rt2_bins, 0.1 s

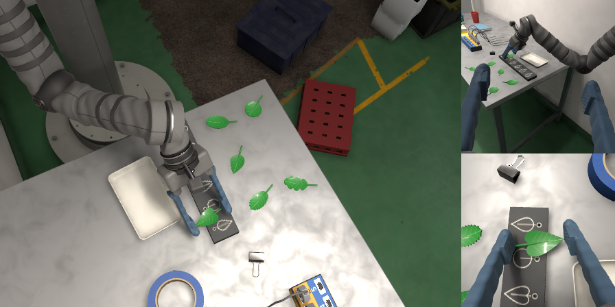R 599 -463 38, 49 -34 -81, -56 -83 1, 68. L 410 129 303, 4 -98 -19, -100 -3 -8, 124. Camera 694 -717 1029, -9 38 -92, 94 34 4

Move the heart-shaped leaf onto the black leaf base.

0 128 128 128 128 128 128 85 128 128 128 128 128 128 0
